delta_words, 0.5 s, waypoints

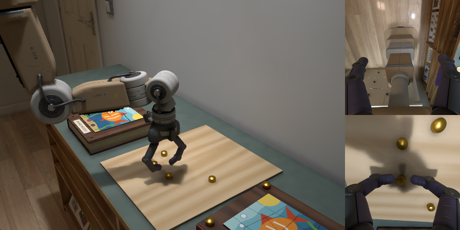R -34 520 743, -1 100 0, 81 1 59, 26, tips 0 -22 130, 0 21 131. L -700 221 804, 0 100 0, 84 0 55, 126, tips 0 75 146, 0 -74 147. Base. Camera 551, -1 44 90, 100 3 0

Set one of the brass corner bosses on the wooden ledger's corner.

R right 8 down 2 near 16 cw 4 open 1t500500500i500500500 L right 0
